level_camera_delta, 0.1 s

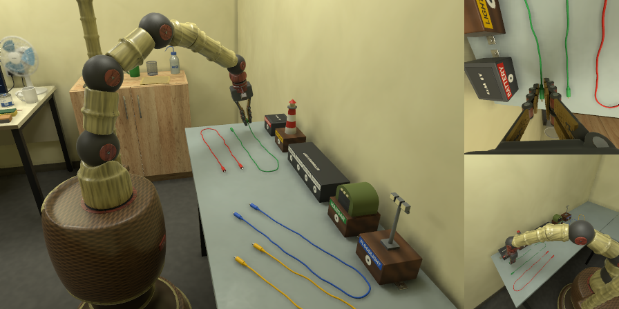R 62 582 1473, 18 97 19, -96 21 -16, 10. Base. Camera 1452, -1 46 89, 100 1 0

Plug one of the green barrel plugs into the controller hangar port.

R501492478513512492490
